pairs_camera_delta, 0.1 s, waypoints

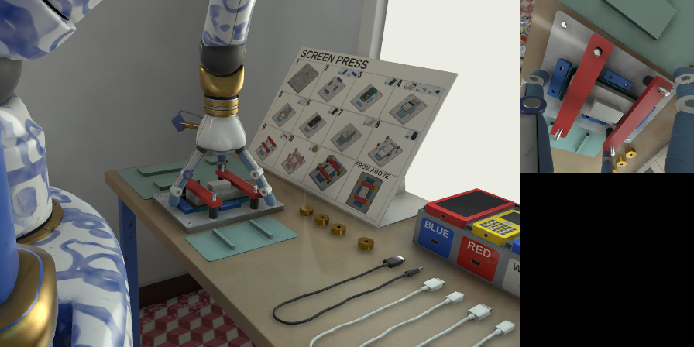R -72 32 849, -4 92 40, 83 -19 52, 142, tips 0 -92 141, 87 50 137, -87 50 137. Base. Camera 359, 6 -94 -35

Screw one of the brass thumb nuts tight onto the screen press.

position x=+2 y=-25 z=-9 grip=-1 thumb thumb_x=+0 thumb_y=+0 thumb_z=+0 index index_x=+1 index_y=-1 index_z=-1 middle middle_x=+0 middle_y=+0 middle_z=+0 | base forward=-1 left=+1 turn_left=+0.0
